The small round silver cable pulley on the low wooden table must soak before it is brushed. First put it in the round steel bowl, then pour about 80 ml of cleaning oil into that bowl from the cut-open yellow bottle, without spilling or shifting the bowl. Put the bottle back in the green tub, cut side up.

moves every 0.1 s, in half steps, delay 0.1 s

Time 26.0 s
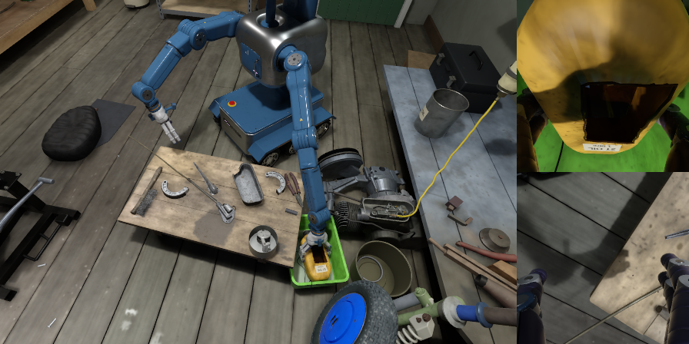C553 R407727479528596505540493409126t500425646i512574647m488574647e438639536 L575799356507592461599500516099t500559645i512443646m488444646e555690436

Lt500495502i500504501m500505501
Lt500485502i500511501m500514501
Lt500475501i500520501m500522501
hold
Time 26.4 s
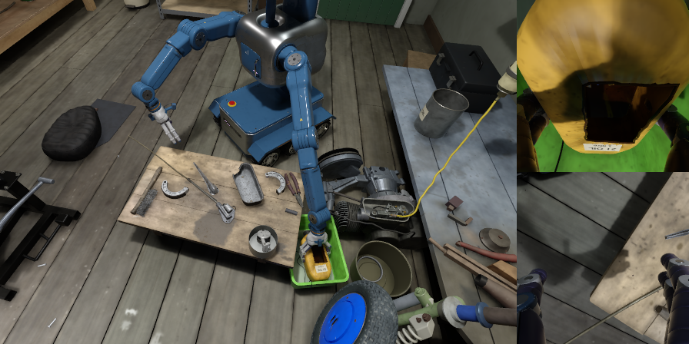C553 R407727479528596505540493409126t500425646i512574647m488574647e438639536 L575799356507592461599500516098t500558646i512443647m488444647e555690436

Lt500473499i500523500m500522500
hold
hold
L502476504502500500500
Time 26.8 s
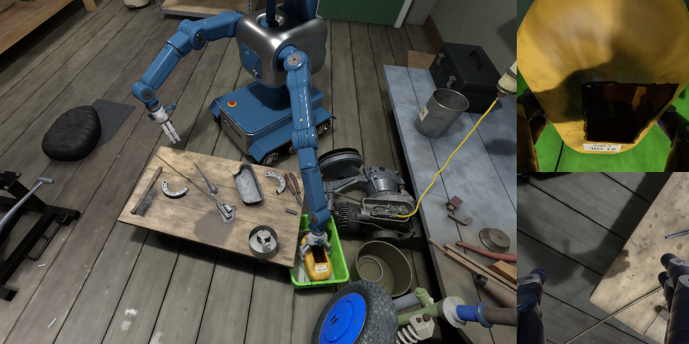C553 R407727479528596505540493409126t500425646i512574647m488574647e438639536 L575799355506592461599500516096t500557646i512444647m488444647e555690436

L502456502506500498500
L502432498508500500500
L502418498508500502500
L504414500508502504500
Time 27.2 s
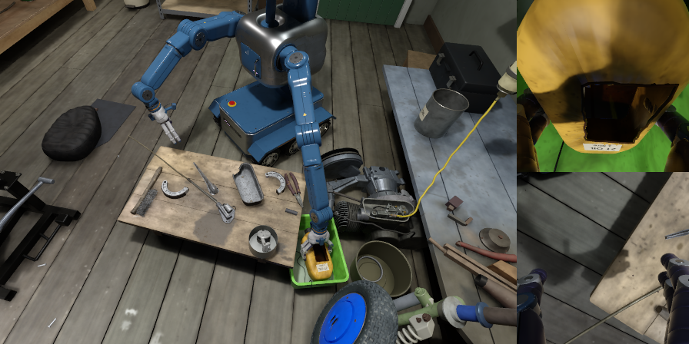C553 R407727479528596505540493409126t500425646i512574647m488574647e438639536 L575790355507593465599499516096t500557646i512444647m488444647e556681433

L504416500510504506500
L506420500510504504500
L506416500510504502500
L504412500510504502500
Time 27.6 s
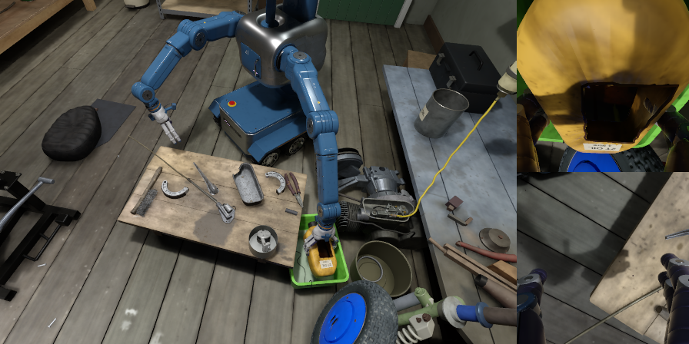C553 R407727479529596505540493409126t500425646i512574647m488574647e438639536 L576772354502596471599502514096t500557646i512444647m488444647e569661431

L500412498510504500500
L494408498510502500500
L490406496
L484404494504500498500
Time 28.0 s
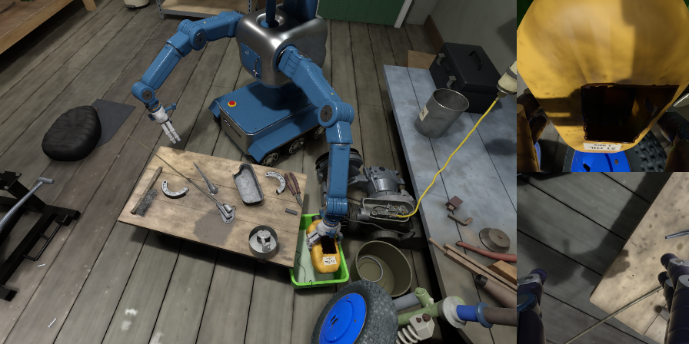C553 R407727479529596505540493409126t500425646i512574647m488574647e438639536 L575754353501598478599502513096t500557646i512444647m488444647e579653435

L478406493
L470404493
L464404495498502502500
L456408497496502502500
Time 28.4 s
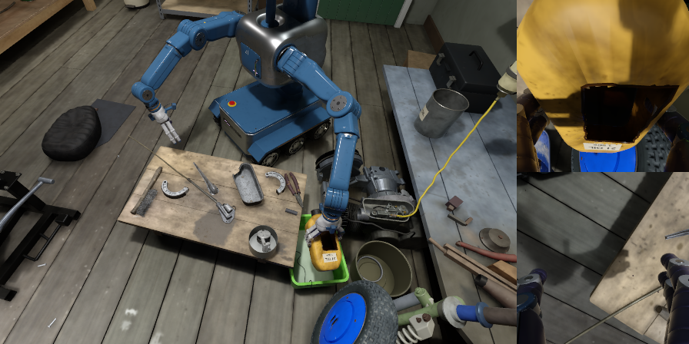C553 R407727479528596505540493409126t500425646i512574647m488574647e438639536 L569737350501598479599501512096t500557646i512444647m488444647e583649437

L452416501494502504500
L446428502492504506500
L440440502490506508500
L432450504488506510500
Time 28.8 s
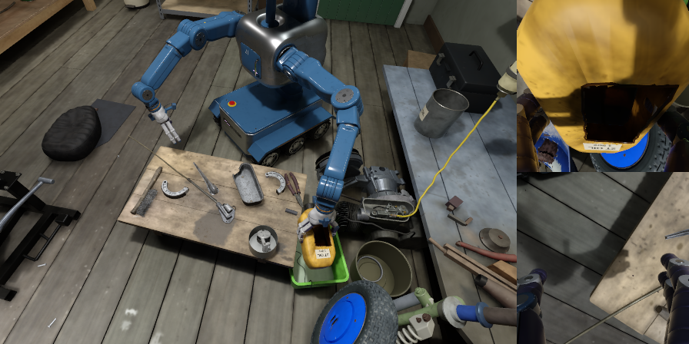C553 R407727479528596505540493409126t500425646i512574647m488574647e438639536 L557723348498597474599505510096t500557646i512444647m488444647e585645438

L430460504488508512500
L428468504488508514500
L428476504488506512500
L426480502488506512500
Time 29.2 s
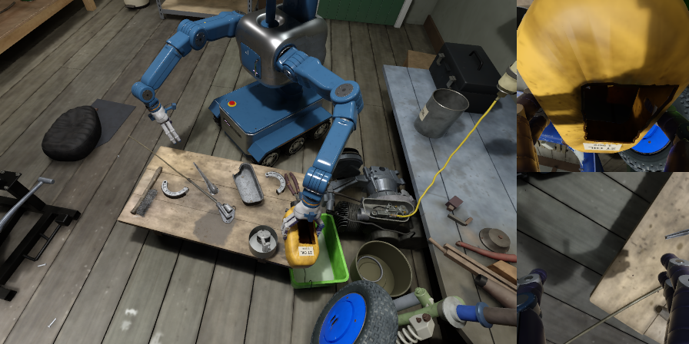C553 R407727479528596505540493409126t500425646i512574647m488574647e438639536 L541716346489593466599513504096t500557646i512444647m488444647e582640438

L424482498490506512500
L420484494490504512500
L420484492490502510500
L416484489490504510500
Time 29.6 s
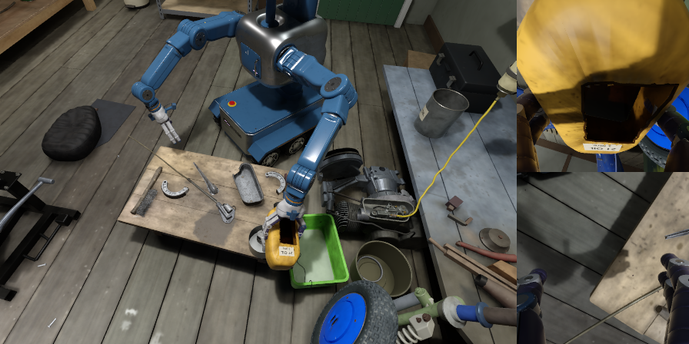C553 R407727479528596505540493409126t500425646i512574647m488574647e438639536 L526714344482590461598520501096t500557646i512444647m488444647e574634436

L416486487490504510500
L416486487490506512500
L418488487490508512500
L424488490490508514500
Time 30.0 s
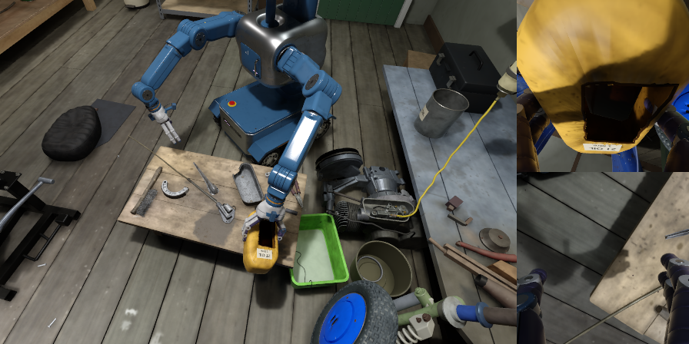C553 R407727479528596505540493409126t500425646i512574647m488574647e438639536 L505712340474585455596527495096t500557646i512444647m488444647e555629434

L436490492489508518500
L456494493491506524500
L478496495495504528500
L494500500497504530500
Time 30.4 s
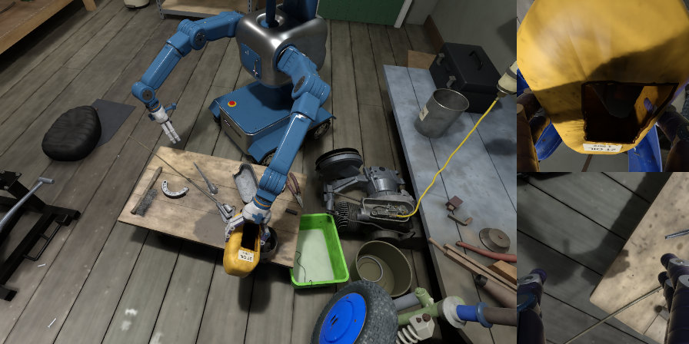C553 R407727479528596505540493409126t500425646i512574647m488574647e438639536 L494712337460578453591541489096t500557646i512444647m488444647e550631433

L500498502495504530500
L504498504495502528500
L504498506495500528500
L504498506497500524500
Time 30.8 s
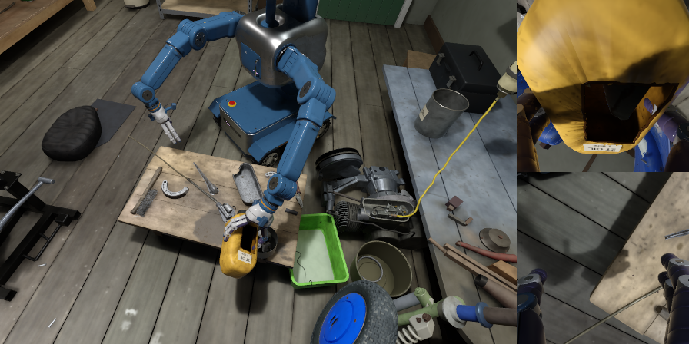C553 R407727479528596505540493409126t500425646i512574647m488574647e438639536 L493712337446569452582556487096t500557646i512444647m488444647e555634433

L506498506497502518500
hold
hold
L504492504
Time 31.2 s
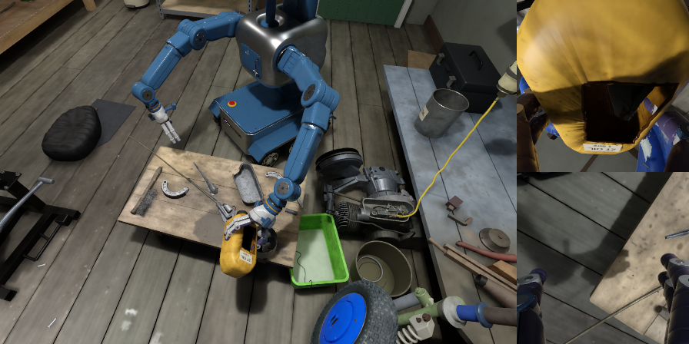C553 R407727479528596505540493409126t500425646i512574647m488574647e438639536 L493713337438562451576564485096t500557646i512444647m488444647e558636432

hold
hold
hold
hold
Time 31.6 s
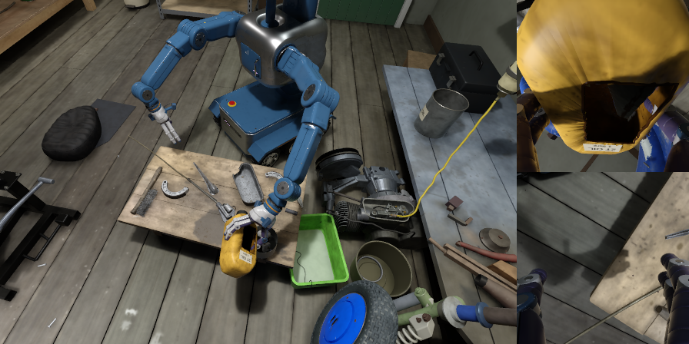C553 R407727479528596505540493409126t500425646i512574647m488574647e438639536 L493713337438562451576564485096t500557646i512444647m488444647e558636432

hold
hold
hold
hold
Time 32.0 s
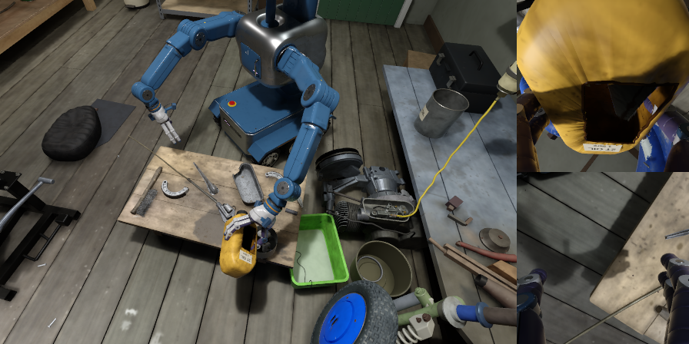C553 R407727479528596505540493409126t500425646i512574647m488574647e438639536 L493713337438562451576564485096t500557646i512444647m488444647e558636432

hold
hold
hold
L504494506500502508500
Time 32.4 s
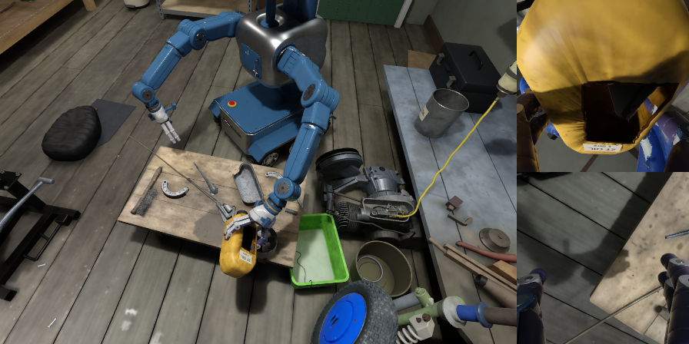C553 R407727479528596505540493409126t500425646i512574647m488574647e438639536 L493713337438562451576564485096t500557646i512444647m488444647e558636432

L504492508502504514500
L506494508501504518500
L506492506501504518500
L506494504502504516500
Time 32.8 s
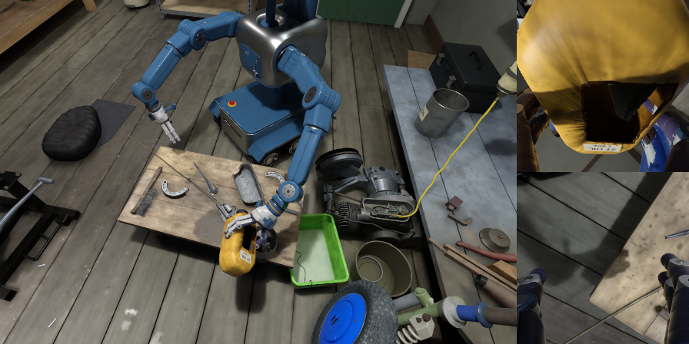C553 R407727479528596505540493409126t500425646i512574647m488574647e438639536 L493712338432556453569571484096t500557646i512444647m488444647e560638432

L508494504500502514500
L506494504500502512500
L506496506500502510500
L506496506500502510500
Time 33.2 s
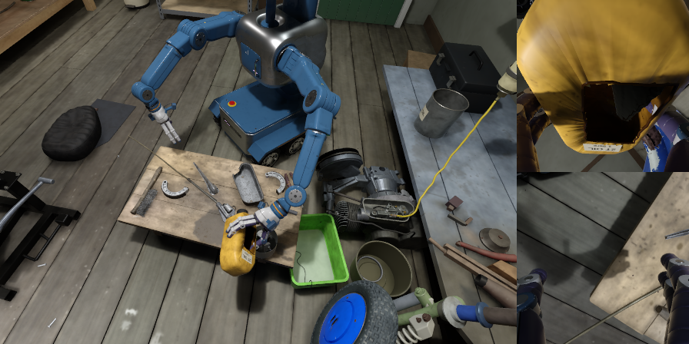C553 R407727479528596505540493409126t500425646i512574647m488574647e438639536 L493712338425549455561578482096t500557646i512444647m488444647e560641431

L506494504500500510500
L506494504502500510500
L506496504502502508500
L508496504500502508500
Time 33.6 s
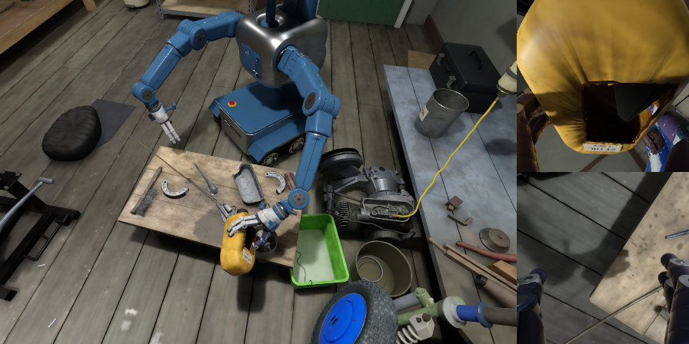C553 R407727479528596505540493409126t500425646i512574647m488574647e438639536 L494712338422544456555581483096t500557646i512444647m488444647e560643431

L506496504500502508500
L506494504500500508500
L506494504500500508500
L506496506500500508500
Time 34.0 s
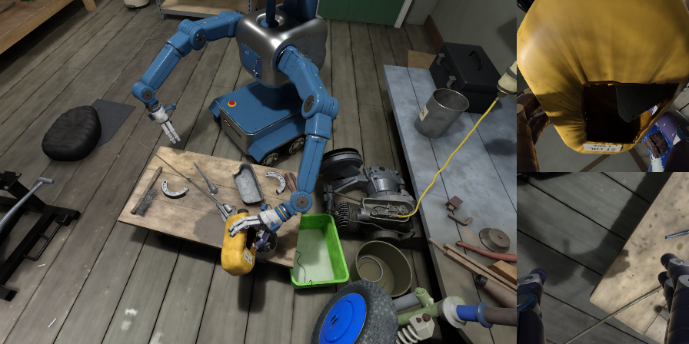C553 R407727479528596505540493409126t500425646i512574647m488574647e438639536 L494712338419539457551584482096t500557646i512444647m488444647e560645431

L506496504500502508500
L504496504502502508500
L504496504502502506500
L504496506500500506500
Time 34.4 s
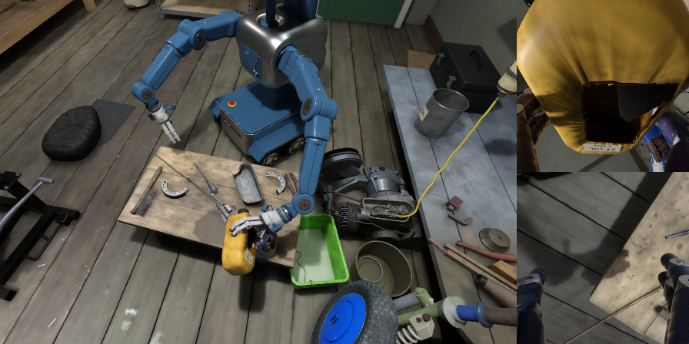C553 R407727479528596505540493409126t500425646i512574647m488574647e438639536 L495713338416535458545587482096t500557646i512444647m488444647e559647430

L506496504500500506500
L506496504500500506500
L504496504500500506500
L504494506500500506500
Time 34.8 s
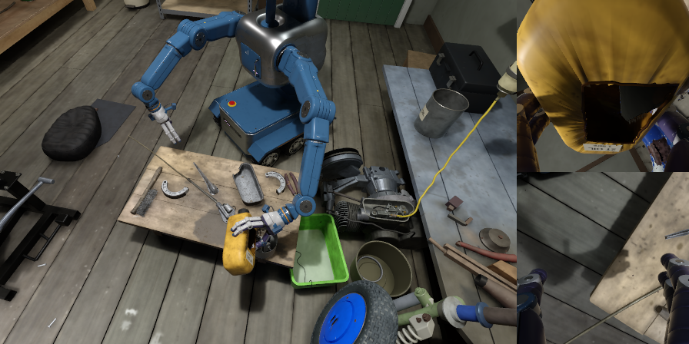C553 R407727479528596505540493409126t500425646i512574647m488574647e438639536 L495713338414531458541589482096t500557646i512444647m488444647e558649430

hold
L504496504500500504500
L504496504500502504500
L504496504500502504500
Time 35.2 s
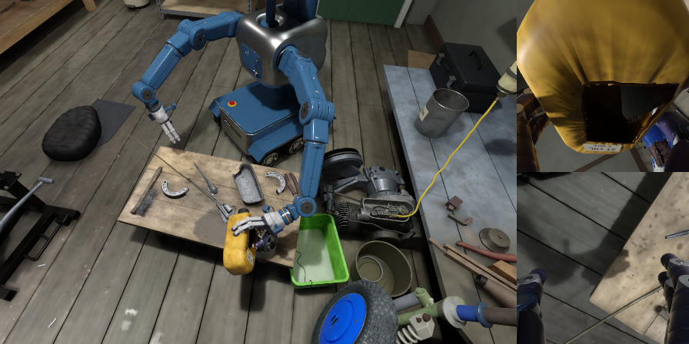C553 R407727479528596505540493409126t500425646i512574647m488574647e438639536 L495713339413528459539590482096t500557646i512444647m488444647e558650430

hold
L504496504500500504500
hold
hold
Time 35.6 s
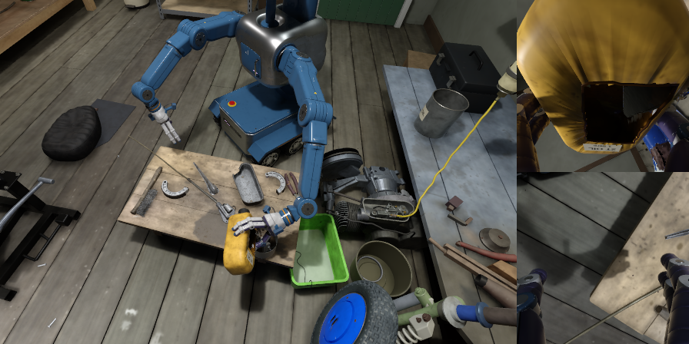C553 R407727479528596505540493409126t500425646i512574647m488574647e438639536 L495713339412526460536591481096t500557646i512444647m488444647e557651430

L504494504500500502500
hold
hold
L500492504500498494500
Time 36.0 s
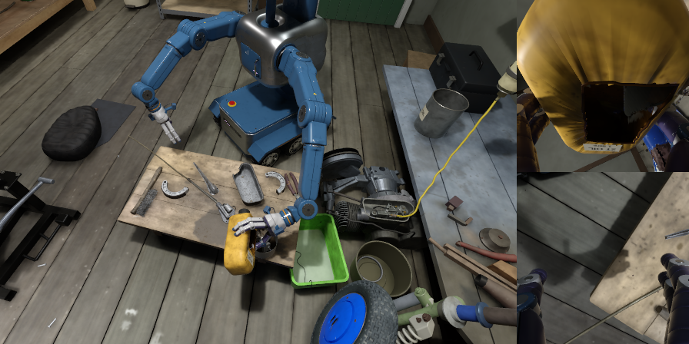C553 R407727479528596505540493409126t500425646i512574647m488574647e438639536 L496713339412525460535592481096t500557646i512444647m488444647e556652430

L498490504500496486500
L496488504499496476500
L496488504499494470500
L494488504499494468500
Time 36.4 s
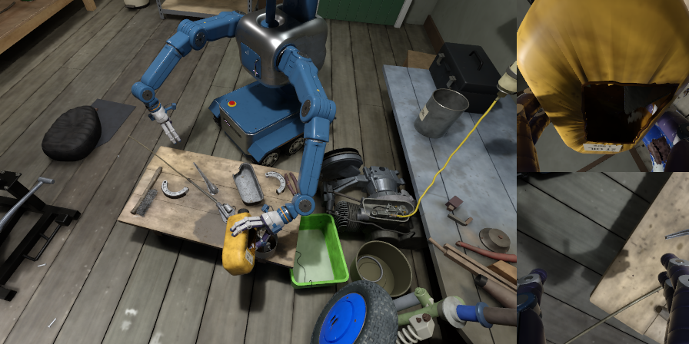C553 R407727479528596505540493409126t500425646i512574647m488574647e438639536 L494713338418538457549585482096t500557646i512444647m488444647e559646431

L496490502499494468500
L498492502499496474500
L500492504499496480500
hold
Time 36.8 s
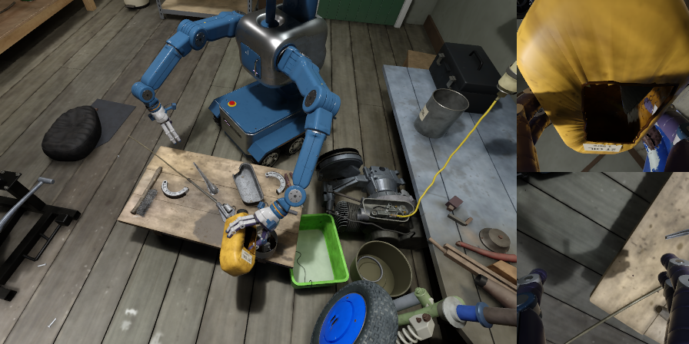C553 R407727479528596505540493409126t500425646i512574647m488574647e438639536 L493712338428552454565574483096t500557646i512444647m488444647e560640432

L502494504
hold
hold
hold
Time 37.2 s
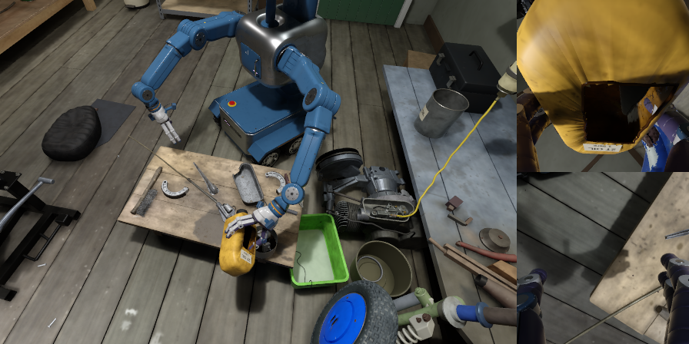C553 R407727479528596505540493409126t500425646i512574647m488574647e438639536 L493712338429553454566573483096t500557646i512444647m488444647e560639432

hold
hold
hold
hold
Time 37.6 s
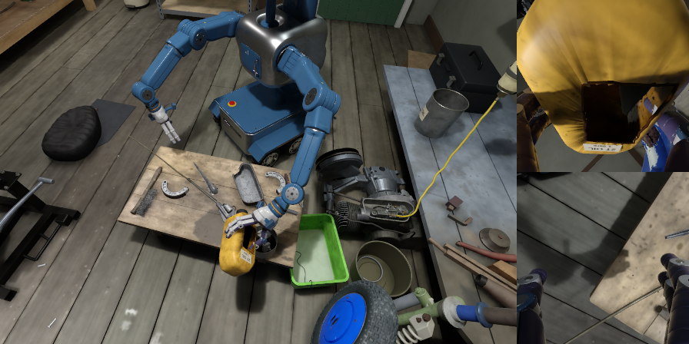C553 R407727479528596505540493409126t500425646i512574647m488574647e438639536 L493712338429553454566573483096t500557646i512444647m488444647e560639432

hold
hold
hold
hold
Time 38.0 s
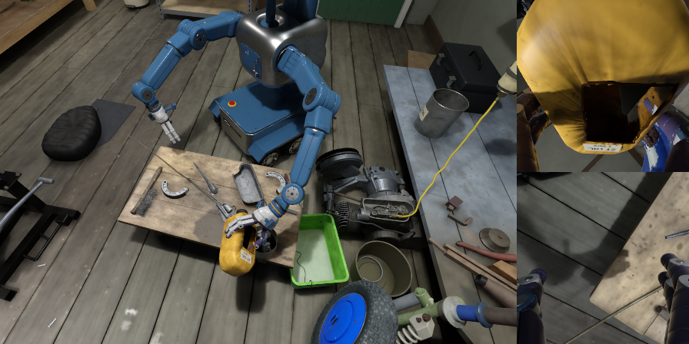C553 R407727479528596505540493409126t500425646i512574647m488574647e438639536 L493712338429553454566573483096t500557646i512444647m488444647e560639432

hold
hold
L504492502502500492500
L504490502503500482500
